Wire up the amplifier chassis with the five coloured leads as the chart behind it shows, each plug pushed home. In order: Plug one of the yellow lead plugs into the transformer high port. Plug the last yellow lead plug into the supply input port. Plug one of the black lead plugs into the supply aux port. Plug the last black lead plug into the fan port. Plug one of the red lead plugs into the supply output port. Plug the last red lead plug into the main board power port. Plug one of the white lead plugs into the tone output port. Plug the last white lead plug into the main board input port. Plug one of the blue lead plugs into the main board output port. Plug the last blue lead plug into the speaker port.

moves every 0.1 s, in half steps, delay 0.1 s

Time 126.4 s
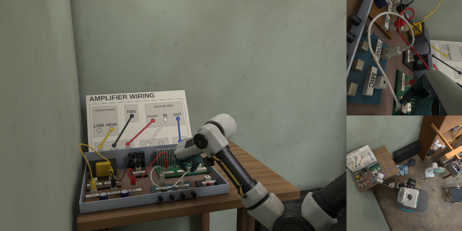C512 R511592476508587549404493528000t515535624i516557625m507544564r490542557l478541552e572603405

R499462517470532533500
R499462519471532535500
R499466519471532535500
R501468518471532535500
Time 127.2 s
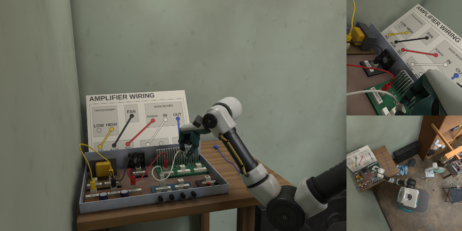C512 R510581483478597514435475572001t515535624i516557625m507545563r490542556l478541551e574600422

R502484522471532535500
R502490522471534535500
R502494522470534533500
R501500518471532535500
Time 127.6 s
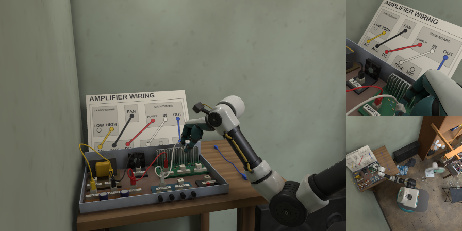C512 R509579487457590502459479589001t515535624i516557625m507545563r490542556l478541551e578600429

R501504518471532535500
R501508516471532535500
R502514514471530531500
R501520510475528528500
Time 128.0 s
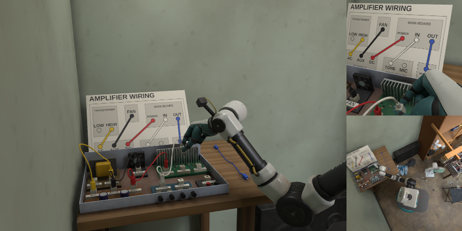C512 R508580491437578496482491598001t515535624i516557625m507545563r490542556l478541551e584602431

R501528504483520519500
R500530500493510510500
R499522498
hold
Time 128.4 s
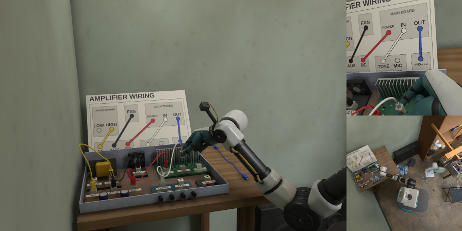C512 R508586492428569496494500600001t515535624i516557625m507545563r490542556l478541551e589606430

R499496496500500500500t505524491m500501499r500501500l500501499
R501494496
hold
hold
